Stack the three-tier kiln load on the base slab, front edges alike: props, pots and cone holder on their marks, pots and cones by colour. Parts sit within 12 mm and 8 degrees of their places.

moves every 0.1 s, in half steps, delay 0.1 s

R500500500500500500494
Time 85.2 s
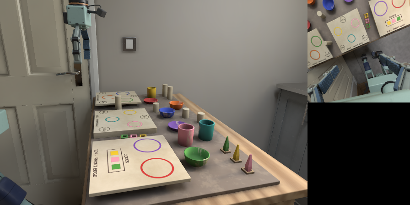C517 R435522440499600499510499401138e359442397

R503498508
R510498522500498500482
R516510545500496500500
R525528565500494500477
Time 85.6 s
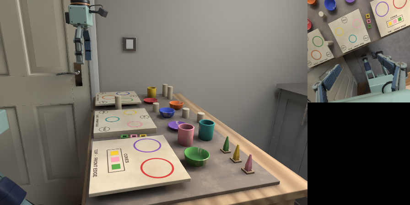C517 R437522444499600499512499401118e362443400

R533542577500494500500
R534546580500494500477
R533548581500494500500
R532548583501494498478
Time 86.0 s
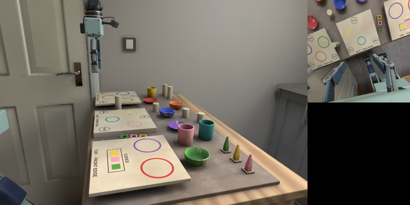C517 R443531459499600499516499401093e370446409

R533550581503494499500
R532550579503494499479
R533552577501494498500
R531556576501494498482
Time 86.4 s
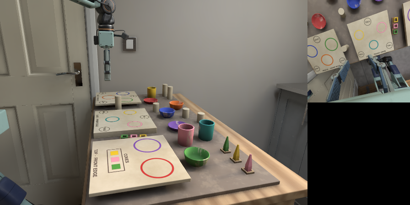C517 R450541476499600499520499402065e382454421

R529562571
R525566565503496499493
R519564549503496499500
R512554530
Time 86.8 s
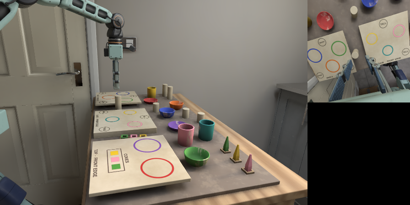C517 R455555491499600499523499403050e391466433

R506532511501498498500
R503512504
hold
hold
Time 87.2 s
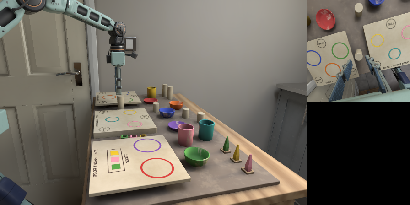C517 R457561494499600499525499403050e394470437

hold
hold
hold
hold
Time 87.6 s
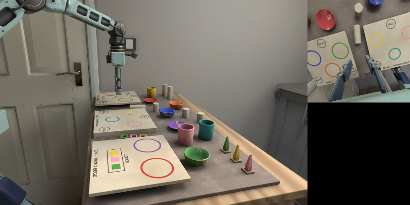C517 R457561494499600499525499403050e394470436

R503496499503502495500
R506492501503506488496
R513500501504508482500
R517516501505510476494
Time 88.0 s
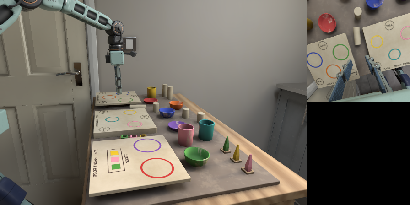C517 R458560494505600501522500402047e392468436

R520526500505512469500
R522526501505514469500
R522530501505514469500
R522534501503512470496
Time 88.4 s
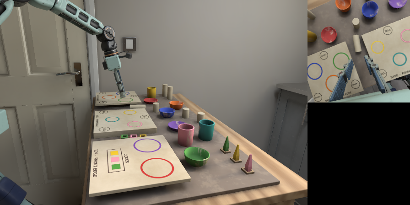C517 R462566494526596503512500401044e385464436

R520530500502508477500
R517528501501506483500
R511518501
R502506501
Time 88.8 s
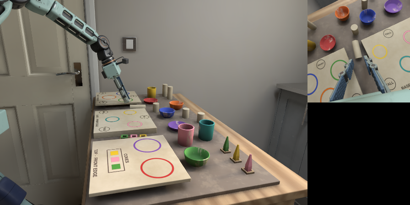C517 R466573494541591502507499400040e380465441

hold
hold
hold
R511514501
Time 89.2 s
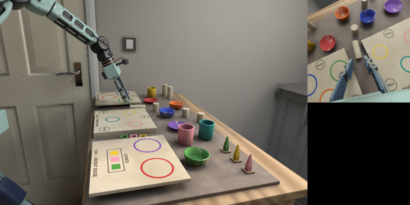C517 R466573494542591502507499400040e379465442

R522530501501502498500
R528546502
R523544502
R517536501
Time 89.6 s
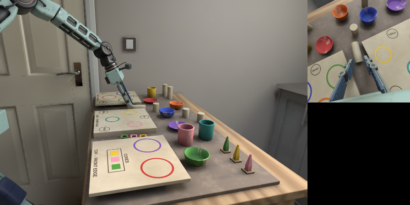C517 R471580494542591502506500400040e382469444

R511522501
hold
hold
R500502500500500500460
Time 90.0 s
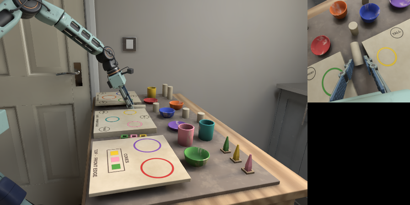C517 R472584494542591502506500400040e385472446

hold
hold
hold
hold
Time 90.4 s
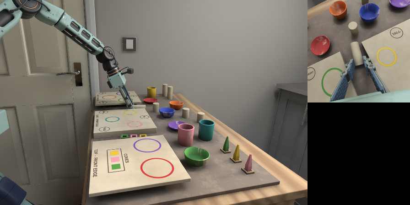C517 R472584494542591502506500400031e385472446

hold
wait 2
R499476497501500503500
R498452490499502506500
R495434469499508517500
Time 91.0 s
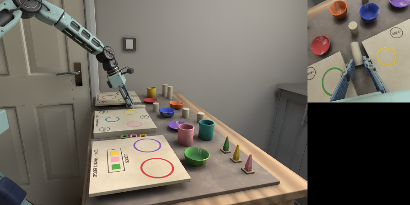C517 R472582494541591502506500400030e385471445

R490434451500512529500
R489446442501514536500
R488460441500514538500
R487470443500514538500
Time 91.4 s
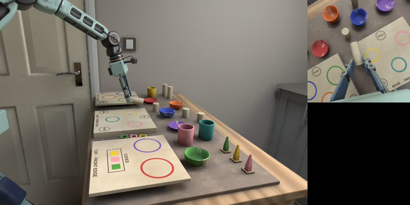C517 R470569485524597500498500400030e389466436

R487476443501514536500
R488480441504514535500
R488484441505514536500
R488484441505514537500
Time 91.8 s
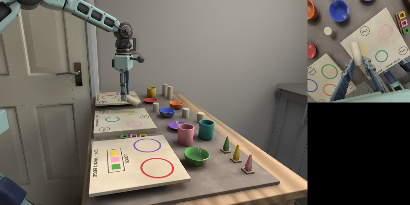C517 R467563473497600500488499401030e398467428

R487488443505514537500
R487490443505514536500
R488490441508514535500
R488488441508512535500
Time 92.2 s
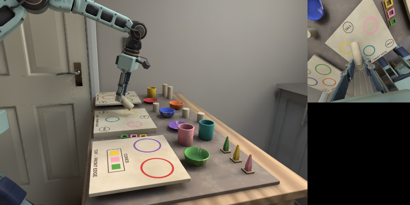C517 R465560461471595506477499403030e407472421

R487490443510512536500
R488492446511514534500
R489494444511514534500
R489494444511514534500
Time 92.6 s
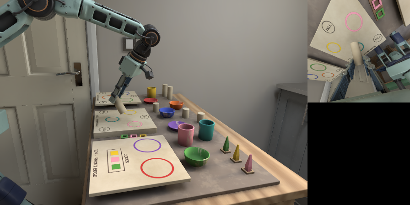C517 R462558448448584517467499406030e416477412

R489494444513514535500
R487496443515512534500
R487500443515512534500
R489506444514514531500
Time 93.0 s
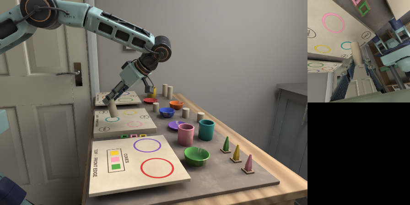C517 R459557436432566531458499409030e423484402

R489512448515512529500e528544420
R493520459513510524500e524546414
R496528470510508516500e520542439
R496522485505504509500e511526472
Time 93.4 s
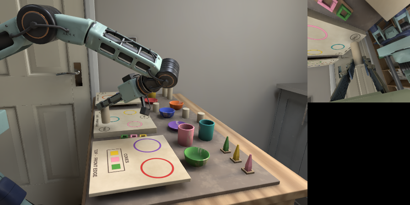C517 R457559425423546544450499413030e429494387

R497510496e504510491
hold
hold
hold
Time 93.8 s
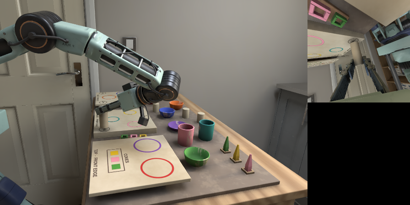C517 R457562423422542546449499414030e431497383

R500506500
R501514503
R501514503
R500510500500500500512
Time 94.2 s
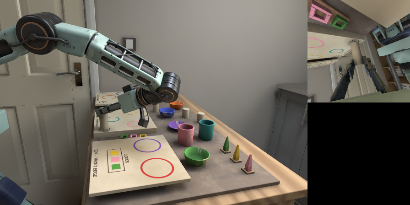C517 R457564423422542546449499414030e431498383

hold
R500502500
hold
hold
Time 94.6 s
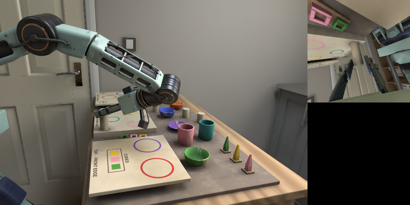C517 R457565423422542546449499414043e431499383

hold
R500478500
R500456500e491482481
R499446502499498497500e491484463
R501452503e493492459
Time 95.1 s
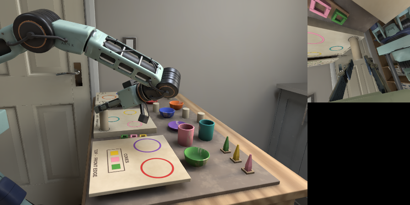C517 R457559424422543546449499414043e430497382

R501454507498498499500e494504455
R501458507498498499503e498520446
R507464519495494491500e501518470
R513470533493490481506e501492518
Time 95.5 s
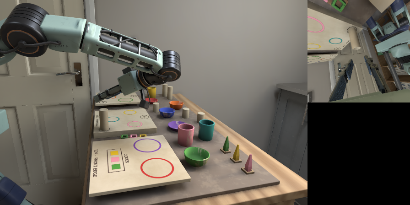C517 R457550425422546543451498413043e429497372

R514494551490484478500e503484559
R515522558487482476509
R517546559488482474500
R517554559489482471500
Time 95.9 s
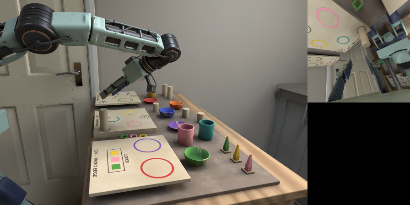C517 R460551435427561530461498408052e430496381

R516556556491480472500
R517556554491482472504
R516548547494486475500
R511534534496488480500
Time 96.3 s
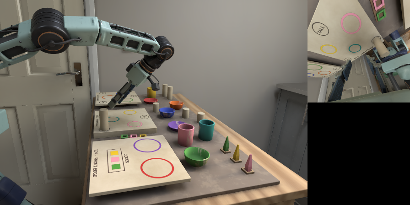C517 R464563448438577515474498403056e431497394

R507518519
R504506506500498496500
hold
hold
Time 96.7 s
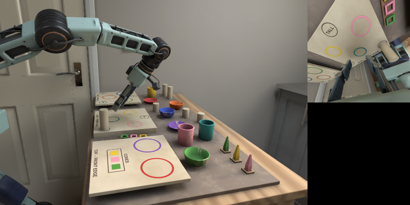C517 R465566451443581512478499402056e430497399

hold
B501502500
B503506501
R499500502 B505511502
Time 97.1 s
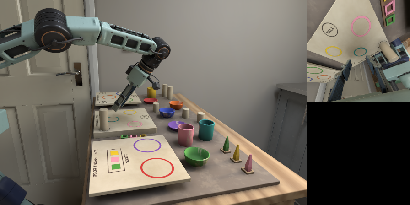C517 R465566451443581512478499402056e430496399

R499500502 B507516502
B509520502
B511524503
B513528504
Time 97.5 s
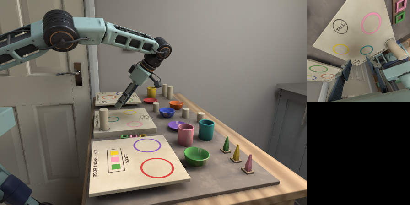C517 R467566460443581512479499402056e432496406

B515532504
B515534504
B516535504
B516536505
